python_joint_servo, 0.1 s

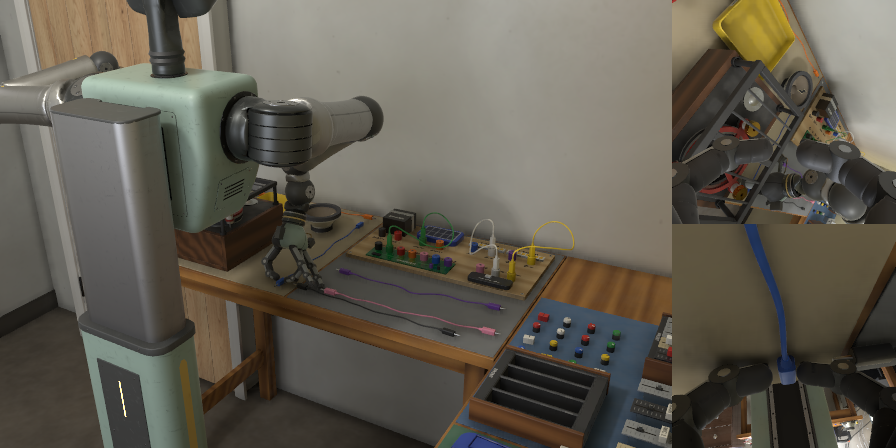R joints 83 -1 -122 79 -67 30 -100, 345 -4 -1, -54 -8 -84, 0 -100 9, 16, tips 0 -17 129, 23 103 129, 0 16 131, -23 102 129. L joints 120 101 -111 130 -54 7 -103, 481 345 288, 57 -44 -69, 46 -53 71, 15, tips 0 18 129, 23 -102 129, 0 -15 130, -23 -103 129. Torso joints 778. Base. Camera -916 -975 849, 77 49 -40, 53 -85 -3
right.servo_j([1.444, -0.017, -2.133, 1.382, -1.177, 0.527, -1.737])
right.gripper.move(0.016)
right.move_thumb(0.000, -0.017, 0.129)
right.move_index(0.023, 0.103, 0.129)
right.move_middle(0.000, 0.016, 0.131)
right.move_ring(-0.023, 0.102, 0.129)
left.servo_j([2.088, 1.770, -1.930, 2.269, -0.947, 0.118, -1.791])
left.gripper.move(0.015)
left.move_thumb(0.000, 0.018, 0.129)
left.move_index(0.023, -0.102, 0.129)
left.move_middle(0.000, -0.015, 0.130)
left.move_ring(-0.023, -0.103, 0.129)
torso.move(0.778)
base.move(0.000, 0.000, 0.000)

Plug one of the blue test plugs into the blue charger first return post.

right.servo_j([1.442, -0.016, -2.135, 1.382, -1.176, 0.526, -1.737])
right.gripper.move(0.012)
right.move_thumb(0.000, -0.015, 0.129)
right.move_middle(0.000, 0.013, 0.131)
right.move_ring(-0.023, 0.102, 0.130)
left.move_ring(-0.023, -0.104, 0.128)
